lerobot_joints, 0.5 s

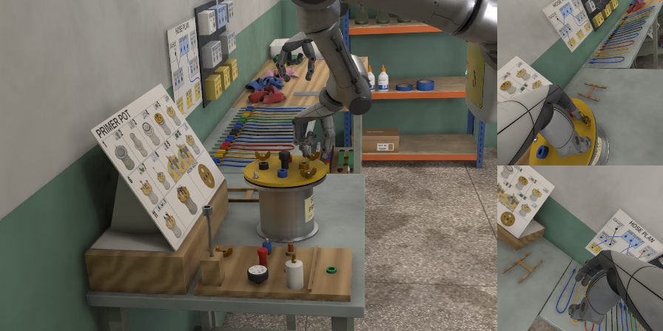R joints 71 95 -71 114 -105 52 -136, 563 -372 302, 0 0 -100, 100 1 0, 44, tips 14 20 134, 26 81 135, 7 81 136, -11 44 71. L joints 109 36 -131 133 18 -51 128, 489 -7 187, 0 0 -100, -87 48 0, 22, tips 14 -24 134, 15 -77 135, 7 -47 80, -11 -44 71. Torso joints 811. Base. Camera 365 1463 687, 18 -92 -34, -98 -17 -6
{"right_j1.pos": 70.7, "right_j2.pos": 94.9, "right_j3.pos": -71.0, "right_j4.pos": 113.8, "right_j5.pos": -104.8, "right_j6.pos": 52.2, "right_j7.pos": -136.0, "right_grip.pos": 43, "right_thumb_x.pos": 13.6, "right_thumb_y.pos": 20.4, "right_thumb_z.pos": 134.1, "right_index_x.pos": 25.7, "right_index_y.pos": 81.1, "right_index_z.pos": 135.2, "right_middle_x.pos": 6.6, "right_middle_y.pos": 81.1, "right_middle_z.pos": 135.6, "right_ring_x.pos": -10.8, "right_ring_y.pos": 43.8, "right_ring_z.pos": 70.9, "left_j1.pos": 108.5, "left_j2.pos": 36.0, "left_j3.pos": -130.8, "left_j4.pos": 133.1, "left_j5.pos": 17.6, "left_j6.pos": -50.8, "left_j7.pos": 128.1, "left_grip.pos": 21, "left_thumb_x.pos": 14.2, "left_thumb_y.pos": -23.7, "left_thumb_z.pos": 134.0, "left_index_x.pos": 15.4, "left_index_y.pos": -76.7, "left_index_z.pos": 135.2, "left_middle_x.pos": 6.5, "left_middle_y.pos": -47.4, "left_middle_z.pos": 80.3, "left_ring_x.pos": -10.8, "left_ring_y.pos": -43.5, "left_ring_z.pos": 71.1, "t1.pos": 811.4, "forward.pos": 0.0, "left.pos": 0.0, "turn_left.pos": 0.0}

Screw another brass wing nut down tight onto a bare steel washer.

{"right_j1.pos": 70.7, "right_j2.pos": 95.0, "right_j3.pos": -70.9, "right_j4.pos": 113.9, "right_j5.pos": -104.8, "right_j6.pos": 52.2, "right_j7.pos": -135.9, "right_grip.pos": 43, "right_thumb_x.pos": 13.8, "right_thumb_y.pos": 20.6, "right_thumb_z.pos": 134.1, "right_index_x.pos": 25.6, "right_index_y.pos": 81.4, "right_index_z.pos": 135.1, "right_middle_x.pos": 6.6, "right_middle_y.pos": 81.2, "right_middle_z.pos": 135.6, "right_ring_x.pos": -10.8, "right_ring_y.pos": 43.7, "right_ring_z.pos": 70.6, "left_j1.pos": 109.2, "left_j2.pos": 33.7, "left_j3.pos": -129.7, "left_j4.pos": 133.3, "left_j5.pos": 19.1, "left_j6.pos": -52.1, "left_j7.pos": 129.2, "left_grip.pos": 23, "left_thumb_x.pos": 14.2, "left_thumb_y.pos": -25.7, "left_thumb_z.pos": 134.0, "left_index_x.pos": 15.3, "left_index_y.pos": -81.8, "left_index_z.pos": 135.6, "left_middle_x.pos": 6.3, "left_middle_y.pos": -47.1, "left_middle_z.pos": 79.5, "left_ring_x.pos": -10.8, "left_ring_y.pos": -43.4, "left_ring_z.pos": 71.1, "t1.pos": 811.1, "forward.pos": 0.0, "left.pos": -0.1, "turn_left.pos": 0.0}
